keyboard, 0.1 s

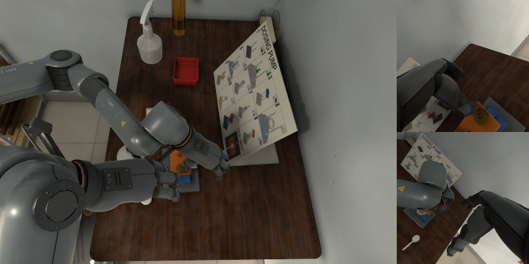R -84 465 117, 0 100 0, 96 0 27, 96, tips 17 -13 122, 29 106 123, 6 107 125, -18 107 121. L 48 671 222, 0 100 1, -97 -1 25, 71, tips 22 -5 123, 28 -92 125, 6 -93 125, -17 -92 121. Camera 844, 5 89 45, 100 -5 0

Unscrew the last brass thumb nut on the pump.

R> d1 r1 w1 L> a14 w1 z10 thumb 0 -11 3 index 0 4 0 middle 0 4 0 ring 0 3 0
